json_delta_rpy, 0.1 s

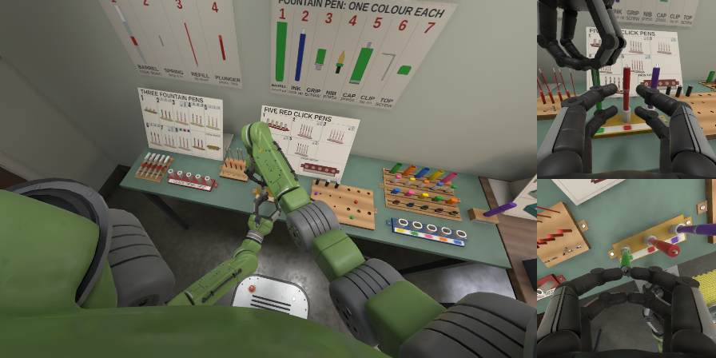R 506 141 132, 0 -1 -100, -36 -93 1, 8, tips 18 -11 131, 18 12 131, -18 8 129, -18 -7 129. L 447 82 99, 99 -15 -2, -15 -99 0, 25, tips 18 20 147, 18 -21 146, -18 -20 146, -18 21 147. Base. Camera 99 16 838, 51 11 -86, 22 -98 0

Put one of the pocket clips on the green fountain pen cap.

{"right": {"position": {"x": 0.2, "y": -0.3, "z": 0.6}, "grip": 0.09, "thumb": {"thumb_x": 0.0, "thumb_y": -1.1, "thumb_z": -0.1}, "index": {"index_x": 0.0, "index_y": 1.1, "index_z": -0.1}, "ring": {"ring_x": 0.0, "ring_y": -1.1, "ring_z": 0.0}}, "left": {"grip": 0.19}}
